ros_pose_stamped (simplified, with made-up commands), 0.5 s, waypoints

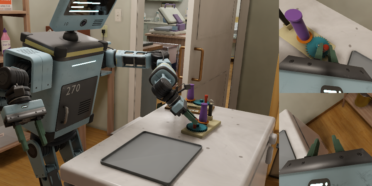R 405 -568 172, 61 -20 -77, -36 -93 -4, 43. L 628 145 67, 70 27 -66, 34 -94 -2, 17. Base. Camera 1053 -1139 563, -47 84 -27, 87 49 4
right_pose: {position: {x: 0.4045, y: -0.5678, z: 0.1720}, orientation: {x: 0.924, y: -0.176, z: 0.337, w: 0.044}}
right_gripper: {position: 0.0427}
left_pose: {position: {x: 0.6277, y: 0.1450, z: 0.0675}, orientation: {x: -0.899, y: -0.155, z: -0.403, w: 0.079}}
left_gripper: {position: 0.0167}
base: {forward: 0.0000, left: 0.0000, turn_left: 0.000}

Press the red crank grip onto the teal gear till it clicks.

right_pose: {position: {x: 0.4050, y: -0.5676, z: 0.1713}, orientation: {x: 0.924, y: -0.176, z: 0.337, w: 0.044}}
left_pose: {position: {x: 0.6294, y: 0.1445, z: 0.0655}, orientation: {x: -0.894, y: -0.181, z: -0.400, w: 0.090}}
left_gripper: {position: 0.0006}
